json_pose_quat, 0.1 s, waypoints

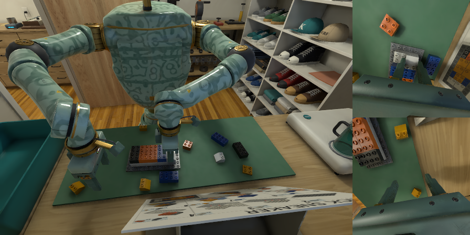R 603 -164 934, 0 0 -100, 100 -8 0, 71. L 530 45 895, 1 0 -100, 100 -5 1, 30. Base. Camera 880 21 1366, -75 9 -65, 12 99 0
{"right": {"position": [0.603, -0.164, 0.934], "rotation": [0.002, -0.734, -0.679, -0.001], "gripper": 0.071}, "left": {"position": [0.530, 0.045, 0.895], "rotation": [0.003, 0.726, 0.688, 0.005], "gripper": 0.030}, "base": [0.000, 0.000, 0.000]}

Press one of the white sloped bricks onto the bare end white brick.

{"right": {"position": [0.603, -0.164, 0.935]}, "left": {"position": [0.529, 0.045, 0.895], "rotation": [0.001, 0.725, 0.689, -0.003], "gripper": 0.000}}
